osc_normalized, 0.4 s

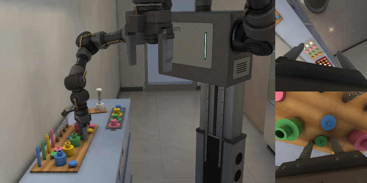R 353 -501 24, 0 0 -100, -23 -97 0, 57. L 576 236 524, 0 0 -100, 0 100 0, 110. Base. Camera 1051 741 657, -63 -73 -28, -75 66 -3

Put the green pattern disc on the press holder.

[0.001, 0.000, -0.002, 0.000, 0.000, 0.000, 0.31, 0.000, 0.000, 0.000, 0.000, 0.000, 0.000, -1.00, 0.000, 0.000, 0.000]
